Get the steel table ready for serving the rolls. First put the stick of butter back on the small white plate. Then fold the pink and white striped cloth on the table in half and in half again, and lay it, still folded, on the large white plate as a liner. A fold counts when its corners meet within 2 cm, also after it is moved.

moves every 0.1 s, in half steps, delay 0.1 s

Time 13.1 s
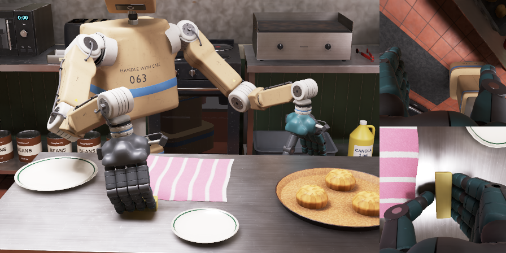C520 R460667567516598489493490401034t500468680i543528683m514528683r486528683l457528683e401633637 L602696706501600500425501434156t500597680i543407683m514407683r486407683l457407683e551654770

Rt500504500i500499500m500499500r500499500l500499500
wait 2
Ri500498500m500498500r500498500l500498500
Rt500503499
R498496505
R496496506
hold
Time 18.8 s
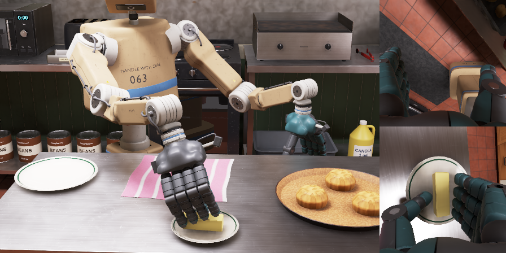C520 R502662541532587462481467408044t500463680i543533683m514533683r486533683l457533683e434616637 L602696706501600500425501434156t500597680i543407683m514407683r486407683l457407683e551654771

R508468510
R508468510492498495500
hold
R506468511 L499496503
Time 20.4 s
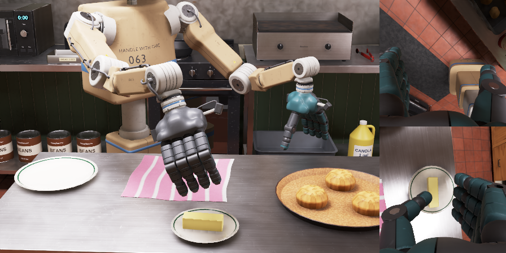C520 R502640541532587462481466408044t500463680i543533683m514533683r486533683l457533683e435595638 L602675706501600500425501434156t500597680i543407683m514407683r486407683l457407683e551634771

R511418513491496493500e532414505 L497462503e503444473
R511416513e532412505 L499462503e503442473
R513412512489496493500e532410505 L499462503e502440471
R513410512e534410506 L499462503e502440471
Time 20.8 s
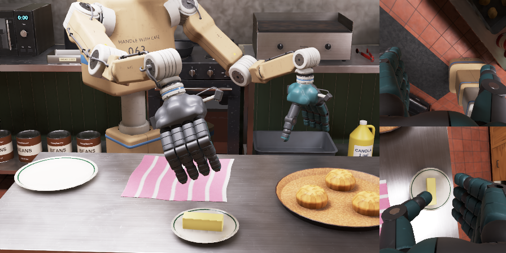C520 R502631541532587462481467408044t500463680i543533683m514533683r486533683l457533683e434587638 L602666706501600500425501434156t500597680i543407683m514407683r486407683l457407683e551626771

R514410514e534410506 L497462503e502442471
R514410514e534410504 L497460503e504442471
R515410511e534410504 L499460503e504442471
R515412511488496492500e534414504 L499464503e504444471
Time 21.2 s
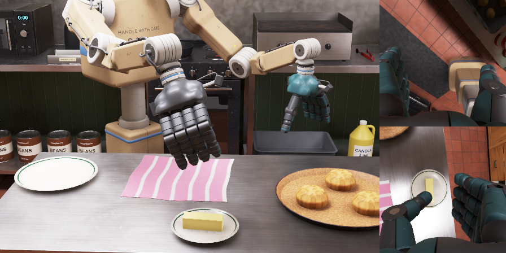C520 R502622541532587462481466408044t500463680i543533683m514533683r486533683l457533683e434578639 L602658706501600500425501434156t500597680i543407683m514407683r486407683l457407683e551618771

R516412513e532414505 L499466503e504442471
R516408513e534410506 L497462503e504440471
R518406513487494494500e536408506 L497460503e504440471
R518402513486494492500e536408506 L498460505e506440470
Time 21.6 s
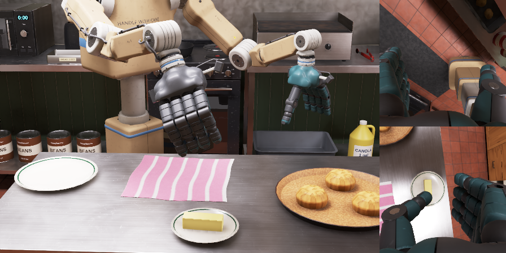C520 R502614541532586462481466408044t500463680i543533683m514533683r486533683l457533683e434570639 L602650705501600500425501434156t500597680i543407683m514407683r486407683l457407683e550610771

R518402513e534406504 L500460504e506438470
R517398511e536404504 L499456503e506436470
R518400513e536404506 L499458503e505438468
R519400512e536406506 L499460503e505438468
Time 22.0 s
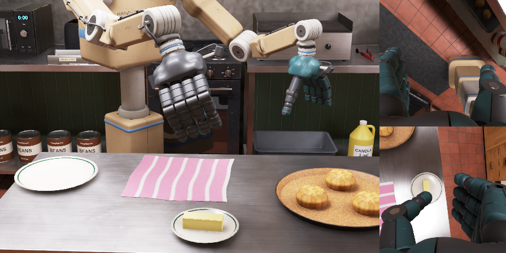C520 R502605541532586461481466408044t500463680i543533683m514533683r486533683l457533683e434562639 L602641706501600500425501434156t500597680i543407683m514407683r486407683l457407683e550601771

R519400512486494492500e536408506 L499462503e505440468
R520400514e536408506 L499462503e505440468
R520400514e536408506 L497462503e505440468
R521402511486494490500e536410506 L497464503e503440469
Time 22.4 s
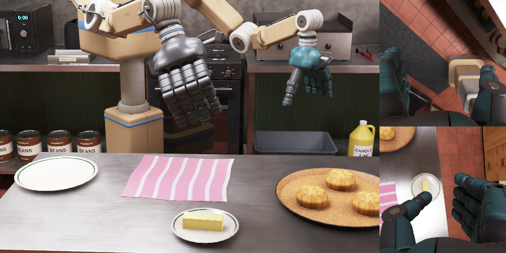C520 R502597541532587462481466408044t500463680i543533683m514533683r486533683l457533683e434553639 L602633706501600500425501434156t500597680i543407683m514407683r486407683l457407683e550593771

R521406511e536410506 L497472503e503442469
R522414513e536418506 L499480503e503448469
R522424513e538430505 L500488504e505460468
hold
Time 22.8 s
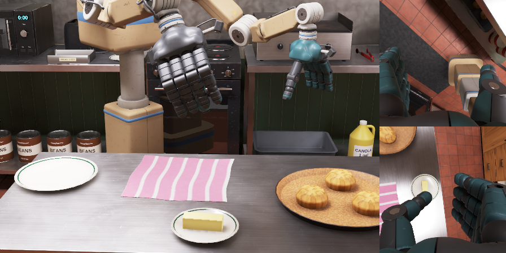C520 R502591541533586461481466408044t500463680i543533683m514533683r486533683l457533683e433547639 L602628705501600500425501434156t500597680i543407683m514407683r486407683l457407683e550586771

hold
hold
L497496503
hold
R519436516t500501500m500499500r500499500l500499500 L496496501500502500500
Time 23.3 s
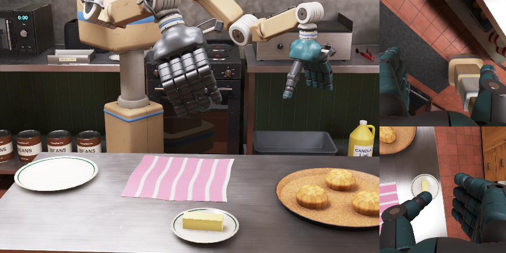C520 R502591541532586462481466408044t500463680i543533683m514533683r486533683l457533683e433546639 L602628706501600500425501434156t500597680i543407683m514407683r486407683l457407683e550585771

R512446527486492492500t500506499i500497500m500497500r500497500l500497500 L495496498499508498500
R506458534490490495500t500501500i500499500m500499500r500499500l500499500 L492494497499514498500
R504464533492490495500t500507498i500497499m500497499r500497499l500497499 L492494495499516498500
R506464532492490495500t500500501i500499500m500499500r500499500l500499500 L492494495499514498500
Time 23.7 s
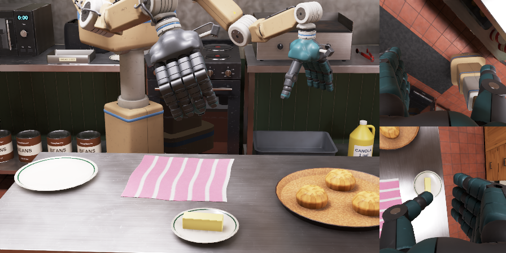C520 R500594545532587463483467407040t500466680i543531683m514531683r486531683l457531683e430552639 L601627705502600500420502440156t500597680i543407683m514407683r486407683l457407683e549586771

R493486550496486500500i500500501m500500501r500500501l500500501 L491492493500520496500
R476512573500482504500i500501500m500501500r500501500l500501500 L487490488500530496500
R462530585502482506500 L484490485500534496500
R461528590504480505500 L482490486500536494500
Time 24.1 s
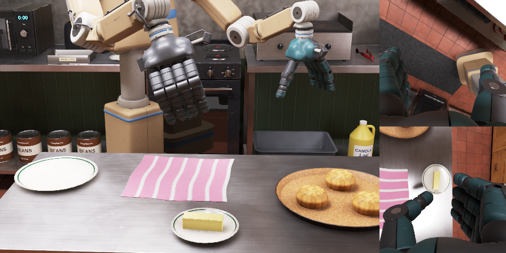C520 R494601557531590468493468405040t500466680i543531684m514531684r486531684l457531684e422564642 L599626702504600500410504456156t500597680i543407683m514407683r486407683l457407683e547586769

R464528591505478507500 L484490485500536494500
R464534591505480509500 L484490485500536496500
R462544591506482511500 L485490484500536496500
R462550591507482512500 L485492484500536494500
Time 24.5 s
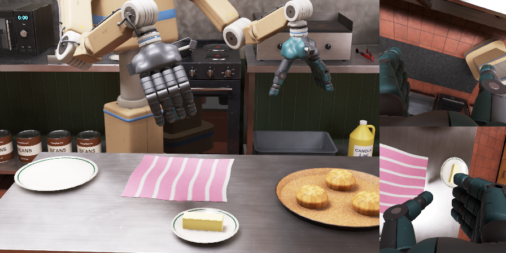C520 R485609576530592474509471405040t500465681i543532683m514532683r486532683l457532683e410579648 L596624697509600499402508483156t500597680i543407683m514407683r486407683l457407683e544588766

R464550591507482512500 L485490484500536494500
R464550593508482510500 L484490485500536496500
R465550594506482511500 L484490485500536496500
R466550596507484512500 L484490487500536496500
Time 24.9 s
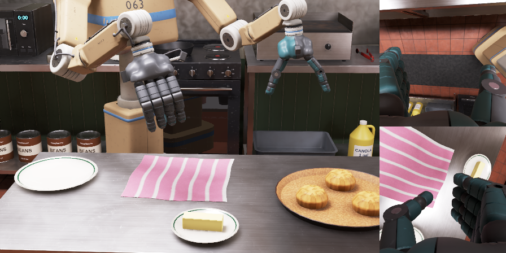C520 R477620596526595481524475406040t500465681i543532683m514532683r486532683l457532683e402591657 L593622693512599497401513511156t500597680i543407683m514407683r486407683l457407683e541589763

R468550596507484512500 L484492487500536496500
R471552594504484511500 L484492485500536496500
R474554595504484511500 L484490485500536496500
R475552597505484513500 L484490485500536496500
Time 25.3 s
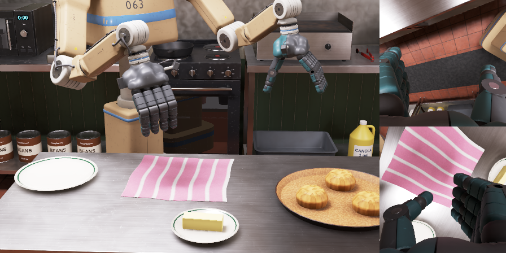C520 R470631616520597486537480409040t500465681i543532683m514532683r486532683l457532683e398602671 L589621689515599494409516538156t500597680i543407683m514407683r486407683l457407683e538590760

R475552597502484512500 L481490484500536496500
R475552597502484512500 L481490484500536496500
R476550595502486512500 L479490484500536496500
R478548589502486512500 L479492484500536496500
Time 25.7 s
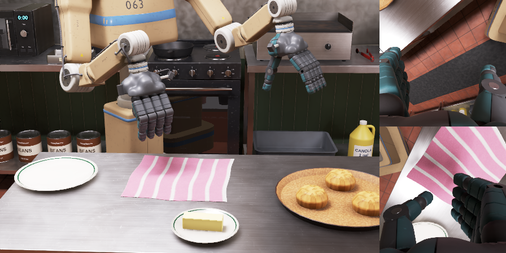C520 R465642637513599490549485414040t500465681i543532683m514532683r486532683l457532683e399613693 L585618685516598490424518562156t500597680i543407683m514407683r486407683l457407683e535590758

R481542580502488510500 L478492483500536496500
R484534564501490508500 L478490483500536496500
R490522540500494506500 L482492487501526497500
R496510519 L490496495502512499500
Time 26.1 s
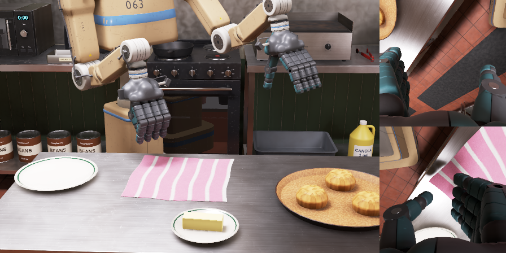C520 R461651653508599492557489419040t500465681i543532683m514532683r486532683l457532683e404617717 L581617680516598487444520581156t500597680i543407683m514407683r486407683l457407683e532591755

L498500501500502500500
hold
R499498503
R500512506505500502500
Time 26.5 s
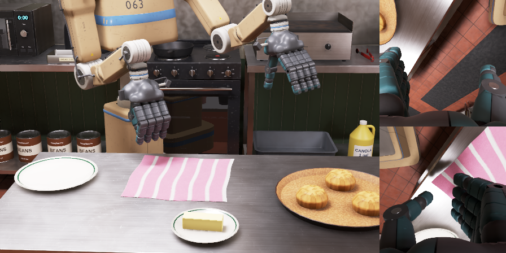C520 R461651653507599492558489419040t500465681i543532683m514532683r486532683l457532683e406617721 L581617680516598487447520582156t500597680i543407683m514407683r486407683l457407683e532591755

R504536509508500505500
R505554509511500507500 L497498503
R505560509509500507500
R503552507506500504500
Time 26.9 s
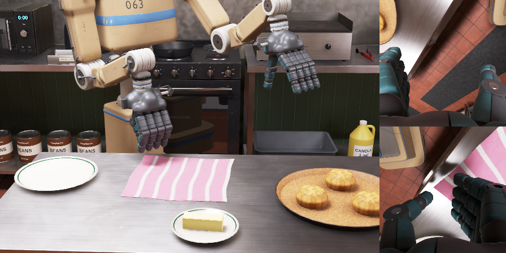C520 R461660655502600499558498418040t500465681i543532683m514532683r486532683l457532683e406617719 L581617680516598487446520582156t500597680i543407683m514407683r486407683l457407683e532591755

R502540506
R500524504
hold
hold
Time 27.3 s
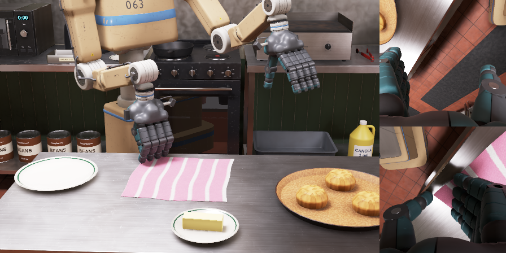C520 R462667655501600500558500418040t500466681i543532683m514532683r486532683l457532683e406617719 L581617680516598487446520582156t500597680i543407683m514407683r486407683l457407683e532591755

hold
Rt500501499 L497498499500502500500
R502504499t500505499i500496500m500496500r500496500l500496500 L489494493501516497500
R503504497t500505500 L477492485500530496500
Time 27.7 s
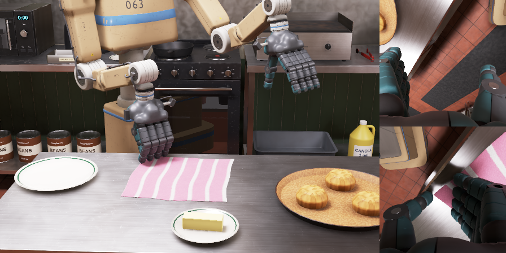C520 R462668655500600501558500418040t500466680i543532683m514532683r486532683l457532683e406617719 L580617680516598487448520583156t500597680i543407683m514407683r486407683l457407683e532591755

R503502497 L473490480500536496500
R503502497i500496500m500496500r500496500l500496500 L471490481500538496500
R503502497t500504500i500496500m500496500r500496500l500496500 L471490481500538496500
R503502497t500505500 L471490481500538496500
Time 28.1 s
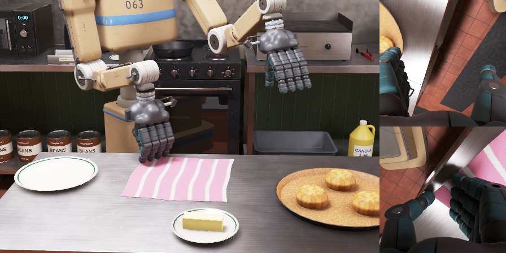C520 R463668654501600501558500418032t500469680i543527683m514527683r486527683l457527683e407616717 L575615675515597483474521594156t500597680i543407683m514407683r486407683l457407683e529591752

R503502497i500496500m500496500r500496500l500496500 L471490481500536496500
R503502497t500504500i500496500m500496500r500496500l500496500 L471490481500536496500
R503502497t500504500 L469490480499536496500
R503502497t500504500i500496500m500496500r500496500l500496500 L467490480499536496500
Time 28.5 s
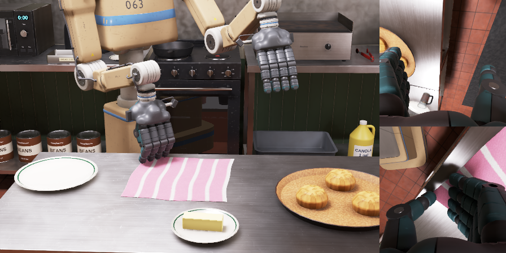C520 R463668653501600501558500418024t500473680i543522683m514522683r486522683l457522683e407616715 L569613670513597479502520598156t500597680i543407683m514407683r486407683l457407683e525591749

R503502497i500496501m500496501r500496501l500496501 L469490480500536496500
R503502497t500504501 L469490480500538496500
R503502497t500504500i500496500m500496500r500496500l500496500 L467490480499538496500
R502502499500498500500t500504500i500495500m500495500r500495500l500495500 L467492480499536496500
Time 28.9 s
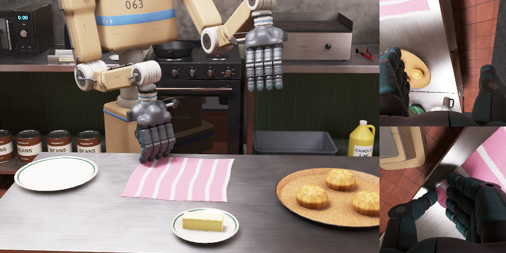C520 R464668652501600500558500418016t500475680i543518684m514518684r486518684l457518684e408616714 L563611665510597476531520593156t500597680i543407683m514407683r486407683l457407683e522590746

R502504499t500505500i500495500m500495500r500495500l500495500 L467490480499536496500
Rt500505500i500495500m500495500r500495500l500495500 L470490482499536496500
Ri500495500m500495500r500495500l500495500 L467490480497536497500
Rt500505500i500495500m500495500r500495500l500495500 L467490480497538497500
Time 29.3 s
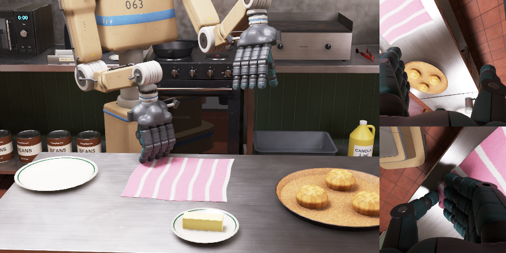C520 R465668651500600501558500419007t500479680i543512683m514512683r486512683l457512683e408616713 L556609660505596473556519581156t500597680i543407683m514407683r486407683l457407683e519589743

Rt500505500i500495500m500495500r500495500l500495500 L468490482497538497500
R500500504501500497500i500495500m500495500r500495500l500495500 L470492482497536497500
R501490502505500492500t500505500i500495500m500495500r500495500l500495500 L469492480497536497500
R502478499509500484500t500505500 L469490480497536497500
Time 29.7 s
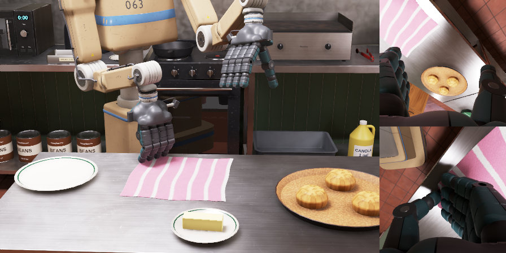C520 R465667651501600502558500419000t500484680i543507683m514507683r486507683l457507683e408616713 L549607654500596471577519561156t500597680i543407683m514407683r486407683l457407683e517588740

R500474496508500476500 L470490483497534497500
R499476496506500472500t500505500 L472492487497530499500
R499480498504502471500t500505500 L481494494497518499500
R501482497503504469500t500506500
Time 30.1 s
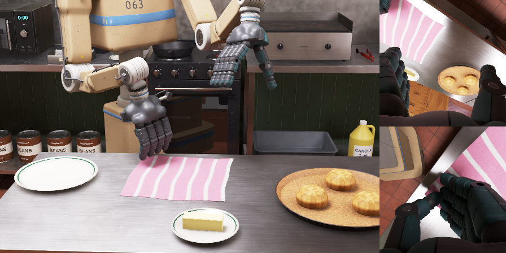C520 R465663649519598507557495418000t500486681i543505684m514505684r486505684l457505684e398616706 L543606650494595470590518540156t500597680i543407683m514407683r486407683l457407683e516585737

R501486497504504471500t500504500i500502500m500502500r500502500l500502500
R501488497503504475500t500502499
R500492500503502484500
hold
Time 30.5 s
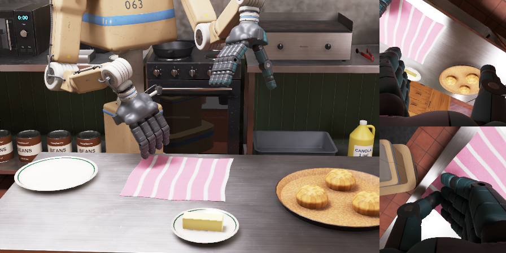C520 R466660648538592508553486416000t500488681i543507684m514507684r486507684l457507684e384615703 L543606650494595469590518540156t500597680i543407683m514407683r486407683l457407683e515585737

Rt500502499 L500498504
Rt500503498
Rt500502499
hold
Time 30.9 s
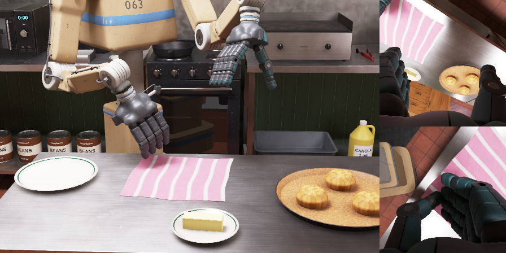C520 R466660648539592509553486416000t500489680i543507684m514507684r486507684l457507684e382614703 L543606650494595469590518540156t500597680i543407683m514407683r486407683l457407683e516585737

R497500503
R497504503
R497506503
hold
hold
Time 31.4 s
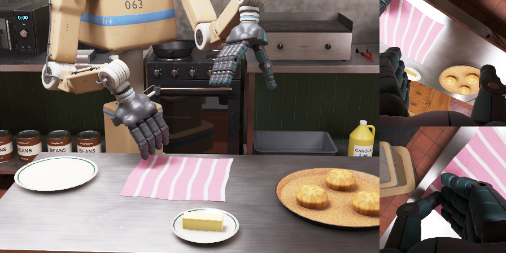C520 R466661648539592509553485416000t500489680i543507684m514507684r486507684l457507684e381614703 L543606650494595469590518540156t500597680i543407683m514407683r486407683l457407683e516585737

hold
hold
hold
hold
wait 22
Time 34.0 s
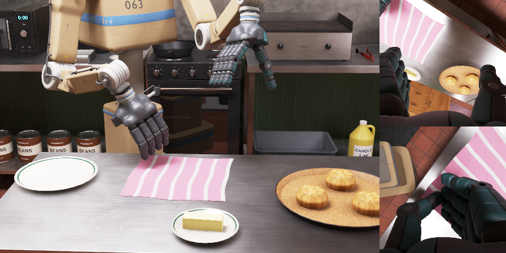C520 R466661648539592509553486416000t500489680i543507684m514507684r486507684l457507684e381614703 L543606650494595469590518540156t500597680i543407683m514407683r486407683l457407683e516585737

hold
hold
hold
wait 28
R498500507497498508500t500499500i500502500m500502500r500502500l500502500
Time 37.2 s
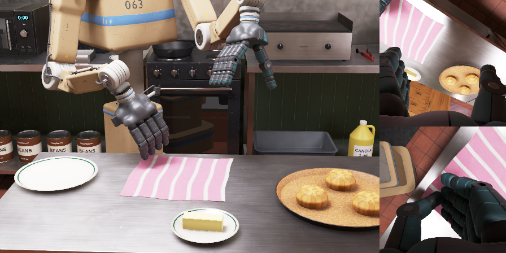C520 R466661648539592509553486416000t500489680i543507684m514507684r486507684l457507684e381614703 L543606650494595469590518540156t500597680i543407683m514407683r486407683l457407683e516585737

R496498512495498515500t500489500i500512500m500512500r500512500l500512500
R497498516496498517500t500481500i500520500m500517500r500517500l500520500
R495500515496498517500t500478500i500516499m500522500r500522500l500516499
R492500514496498517500t500481499i500514499m500517499r500517499l500514499
